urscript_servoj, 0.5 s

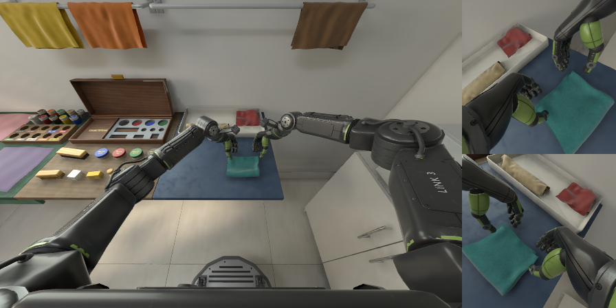R joints 87 29 -113 65 113 -41 15, 587 -127 847, -34 24 -91, 91 32 -26, 41, tips 15 19 124, 21 75 125, 4 75 125, -13 76 122, -27 77 109. L joints 57 12 -58 65 55 -63 27, 587 -7 839, -25 -23 -94, -92 35 16, 41, tips 15 -19 124, 21 -75 125, 4 -75 125, -13 -75 121, -28 -78 110. Torso joints 424. Base. Head 0 49. Camera 103 -1 1390, 66 0 -75, 0 -100 0
servoj([1.5190, 0.5136, -1.9655, 1.1374, 1.9636, -0.7152, 0.2689]) # right
rq_move(145) # right
set_thumb([0.015, 0.019, 0.124]) # right
set_index([0.021, 0.075, 0.125]) # right
set_middle([0.004, 0.075, 0.125]) # right
set_ring([-0.013, 0.076, 0.122]) # right
set_little([-0.027, 0.077, 0.109]) # right
servoj([1.0026, 0.2145, -1.0119, 1.1300, 0.9585, -1.1050, 0.4741]) # left
rq_move(146) # left
set_thumb([0.015, -0.019, 0.124]) # left
set_index([0.021, -0.075, 0.125]) # left
set_middle([0.004, -0.075, 0.125]) # left
set_ring([-0.013, -0.075, 0.121]) # left
set_little([-0.028, -0.078, 0.110]) # left
set_torso([0.424])
set_base([0.000, 0.000, 0.0000])
set_head([0.0017, 0.8499])

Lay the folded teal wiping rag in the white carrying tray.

servoj([1.6978, 0.6449, -2.1434, 1.5042, 1.5773, -0.4374, 0.6697]) # right
rq_move(141) # right
set_thumb([0.015, 0.018, 0.124]) # right
set_index([0.021, 0.076, 0.125]) # right
set_middle([0.004, 0.076, 0.125]) # right
set_ring([-0.013, 0.076, 0.121]) # right
set_little([-0.027, 0.078, 0.109]) # right
servoj([0.9650, 0.3409, -1.0489, 1.4582, 0.7781, -1.0727, 0.6604]) # left
rq_move(139) # left
set_thumb([0.015, -0.017, 0.124]) # left
set_index([0.021, -0.076, 0.125]) # left
set_middle([0.004, -0.076, 0.125]) # left
set_ring([-0.013, -0.076, 0.121]) # left
